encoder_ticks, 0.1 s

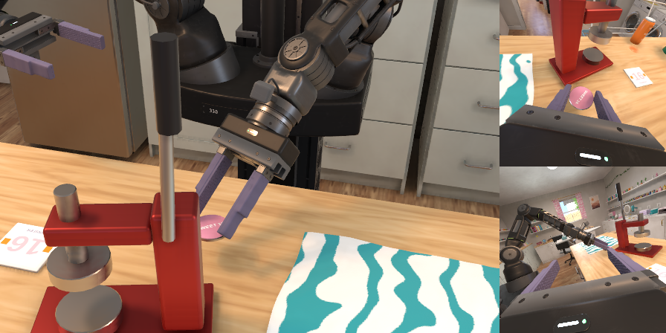R joints -73 -50 -94 114 18 69 78, 417 -240 193, 25 97 -7, 96 -25 -8, 110. L joints 21 27 32 119 51 -12 94, 627 67 70, 69 -35 -63, -45 -89 0, 53. Torso joints 549. Camera 1233 286 567, -81 -22 -54, -26 97 0
1217,1480,983,3342,2250,2838,2935,110,2283,2357,2411,3401,2627,1910,3114,53,549

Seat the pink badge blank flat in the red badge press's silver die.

1217,1480,983,3342,2250,2839,2935,110,2174,2405,2389,3361,2725,1768,3131,44,549
